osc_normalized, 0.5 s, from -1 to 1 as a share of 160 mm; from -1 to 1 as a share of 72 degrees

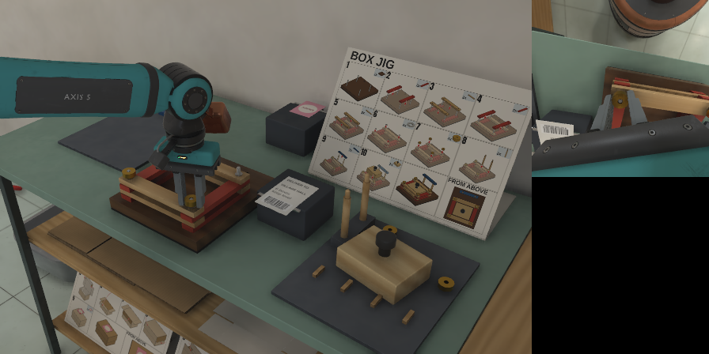R 485 -202 95, 0 0 -100, -25 97 0, 25. Base. Camera -252 -759 730, 74 40 -54, 47 -88 -1

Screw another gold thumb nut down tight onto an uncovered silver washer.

[0.000, -0.002, -0.002, 0.003, -0.005, -0.831, 1.00, 0.000, 0.000, 0.000]
